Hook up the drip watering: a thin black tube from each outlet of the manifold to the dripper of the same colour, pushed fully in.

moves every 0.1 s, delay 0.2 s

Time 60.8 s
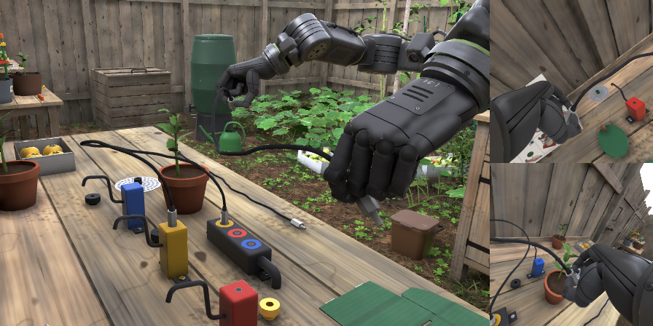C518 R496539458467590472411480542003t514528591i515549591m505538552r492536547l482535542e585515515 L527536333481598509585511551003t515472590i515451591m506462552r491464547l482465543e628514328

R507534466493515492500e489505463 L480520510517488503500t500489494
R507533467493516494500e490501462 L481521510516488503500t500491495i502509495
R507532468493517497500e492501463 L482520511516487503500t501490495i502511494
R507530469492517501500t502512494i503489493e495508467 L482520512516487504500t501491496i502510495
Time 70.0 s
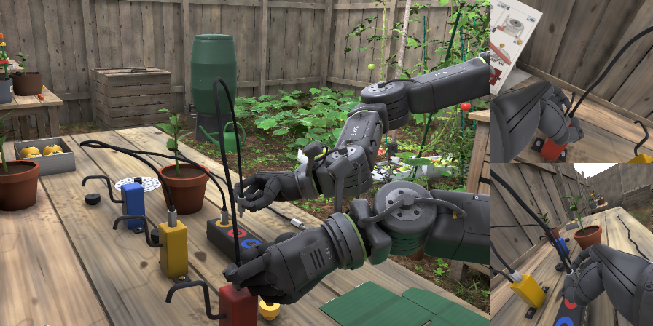C518 R501574421424547456449498586003t516528591i517549591m505538552r492536547l482535542e582540484 L501566360420542544549501587012t515478591i515444591m506463557r492465550l482466546e621547347

Lr500500502l501500501
Lr500500502
Ll500500501
L501499500t500495500i500505500m500500501r500501501l500500501
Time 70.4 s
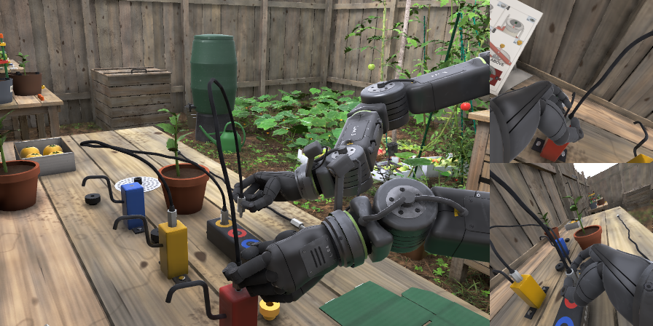C518 R501575421424547456449498586003t516528591i517549591m505538552r492536547l482535542e582540484 L501566360421542544549500587011t514478591i514444592m506464562r492466554l482467549e621547347

L500500500
L499500500i501505500r500500501
Li501505500
Lt500499500i501505500
Lt500499500i500505500
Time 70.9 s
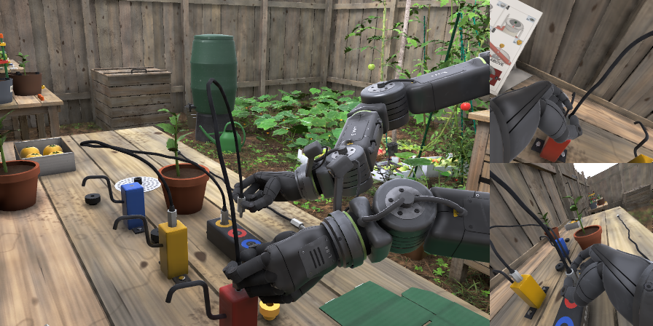C518 R501575421424547456449498586003t516528591i517549591m505538552r492536547l482535542e582540484 L500566359421542544549500587005t514473591i515448592m506464563r492466555l482467550e621547347

Lt500498500i500505500
L501501500t500496500i500505500
L501503501t500498500i501505499
L501506501t501493496i502507496m500500499r500500499l500500499
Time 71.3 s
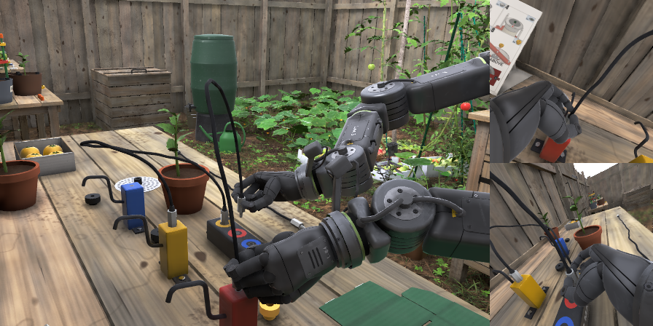C518 R501575421424547456449498586003t516528591i517549591m505538552r492536547l482535542e582540484 L500566359421542544549500587000t514472591i516454592m506464563r492466556l482467550e621546347

L501508501t502485491i503513490m500500497r500500497l500500498
L500509501t503479486i504518484l501500498
L501510500t502479487i503519485m500500497l501500498
L501512500m500500497r500500498l501499498
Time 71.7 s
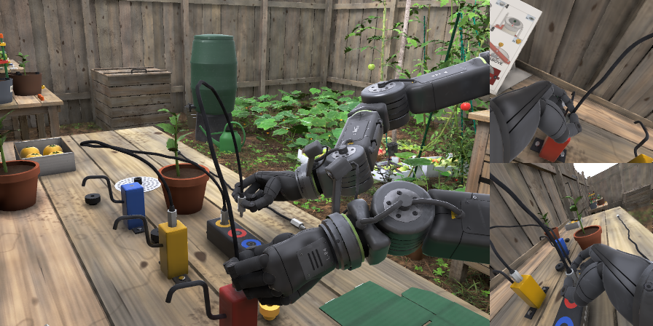C518 R501574421424547456449498586003t516528591i517549591m505538552r492536547l482535542e582540484 L500567360421542544549500587000t516470590i517456592m506464562r492466555l482467549e621547348

L502512500i504518486r500500498
L501512499m500500497r500500498l500500498
L501512497r500500498l500500498
L499512497
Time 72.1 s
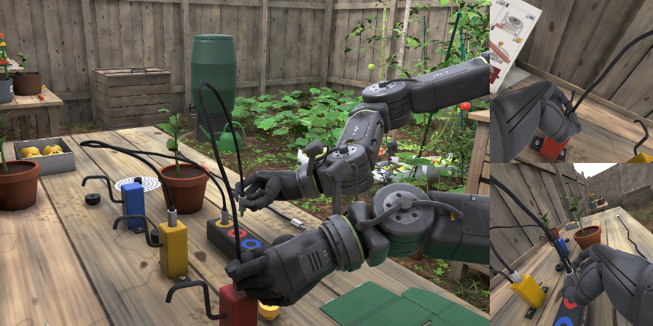C518 R501574421424547456449498586003t516528591i517549591m505538552r492536547l482535542e582540484 L500567360421541544549500587000t515470589i516456591m506464558r492466552l483466546e620547349

Lm500500498r500500498l500500498
L499509500
hold
L501508500i504518487m500499498r500499499l500499499
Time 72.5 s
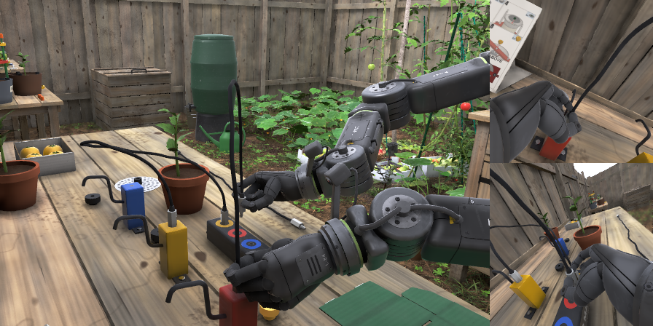C518 R501574421424547456449498586003t516528591i517549591m505538552r492536547l482535542e582540484 L500568360421542545549500587000t515470589i516456591m506464555r492466550l482466544e620547349

hold
hold
hold
L501509499r499499499l500499500
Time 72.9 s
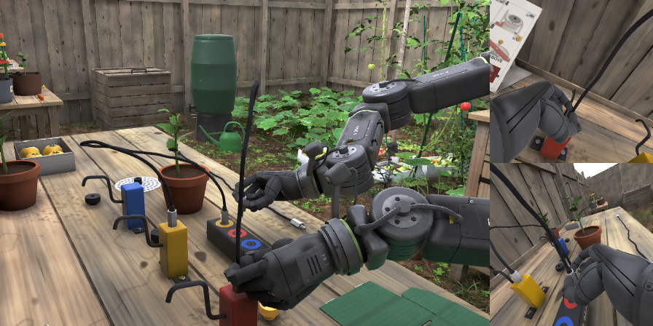C518 R501574421424547456449498586003t516528591i517549591m505538552r492536547l482535542e582540484 L500568360421542544549500587000t515470589i516456591m506463553r492466548l482466543e620547350

hold
L501507499t502482490i504516488r500499500
L501505500t500491496i501506495m500500504r500500502l500500501
L501502500t499504501i499492500m500501508r500501503l501502505
L501499500t499510501i498486501m500501506r500502506
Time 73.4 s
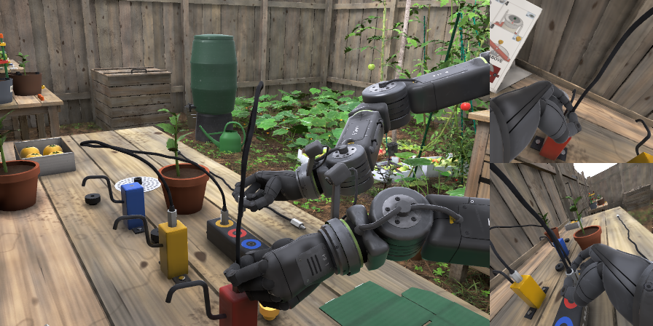C518 R501574421424547456449498586003t516528591i517549591m505538552r492536547l482535542e582540484 L500568360421542544549500587000t515470589i516456591m506463553r492464548l482465543e620548349

R500500498 L503496498t498511502i498485502r500501505l500501503
R499502494 L510492495500500501500t498510501m499500503l500500501e507499486
R499505490e503509484 L521488490t499503500i499498500r500500502l500500501e515500475
R498508489501500499500e504512481 L533485483i500501500r500500502
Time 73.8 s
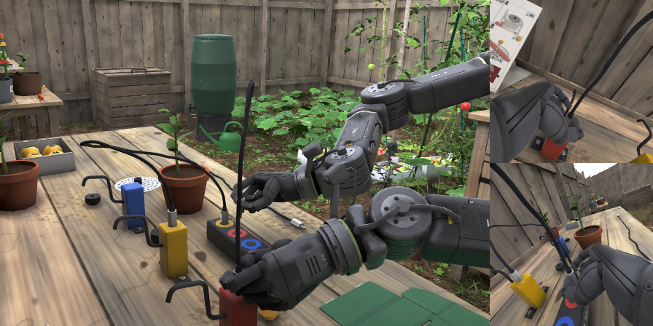C518 R500575421424547456449498586003t516528591i517549591m505538552r492536547l482535542e582540484 L500568359421542544549500587013t514479590i514442592m506464559r492466553l482467548e621548349

R499508491e504511483 L539482478t500498500l500500501
R500506495 L541482477l500500501
L535485482
L522490490
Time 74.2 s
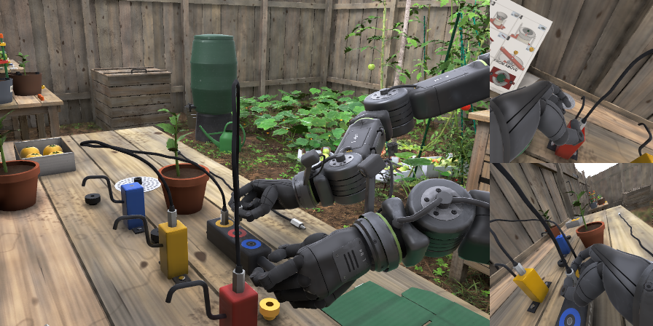C518 R499577417424549456449498586003t516528591i517549591m505538552r492536547l482535542e583543479 L510563354420542544548500588015t514480590i514442592m505464562r492466555l482467549e628548338

R501500501
hold
hold
hold
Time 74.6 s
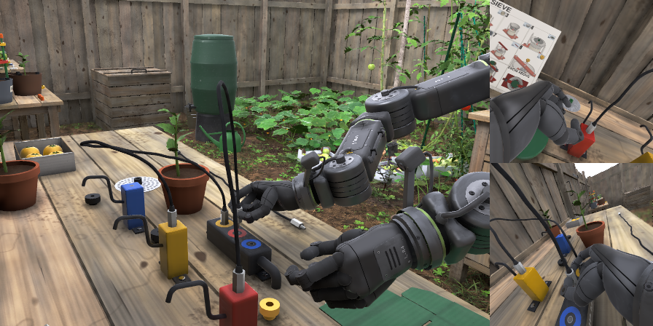C518 R499578417424549456449497586003t516528591i517549591m505538552r492536547l482535542e583544478 L517560350420542544549500587014t514479590i514442592m505464562r492466556l482467549e635548330

L502499500
hold
R501501501
R501503501
R501505500e503508495
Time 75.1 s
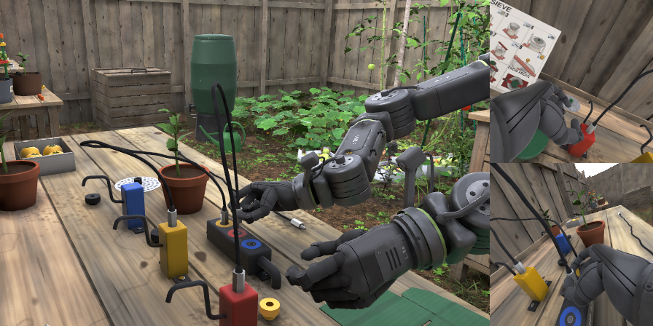C518 R499578417424549456449497586003t516528591i517549591m505538552r492536547l482535542e583544478 L517560350421542544549500587014t514479590i514442592m505464562r492466556l482467549e636548330

R501505500e504510495
R501505501e504511495 L501499501
R501505501e504510496
R501505502500501500500e504509495
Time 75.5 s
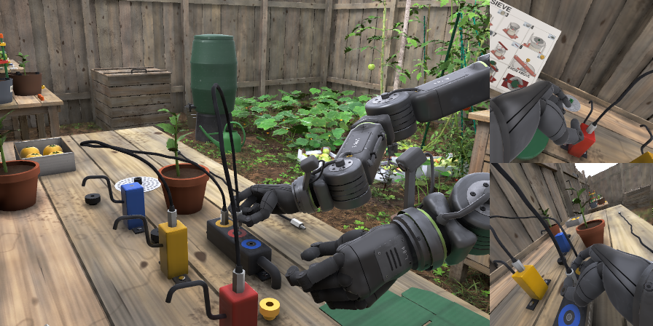C518 R499579417424549456449498586003t516528591i517549591m505538552r492536547l482535542e584546478 L517560350421542544549500587014t514479590i514442592m505464562r492466556l482467549e636548330

R500505502500501499500e504508494
R500504501e504507493
R500504499t500511494e504507492
R500504497t500513493i501488494e504507492
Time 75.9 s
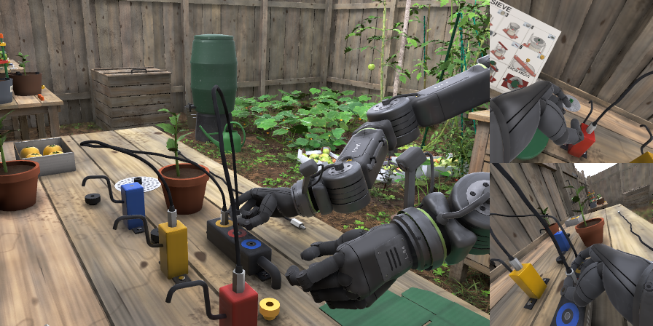C518 R499581417424549457449498586003t516528590i517549591m505538552r492536547l482535542e585549477 L517560350421542544549500587014t514479590i514442592m505464562r492466556l482467549e636548330

R502504497t500515491i501486492e504507493
R503503499t500516491i502484491e504508495
R503503501t501517491i503482488e504508498
R502503502t502518490i504480486e503507498
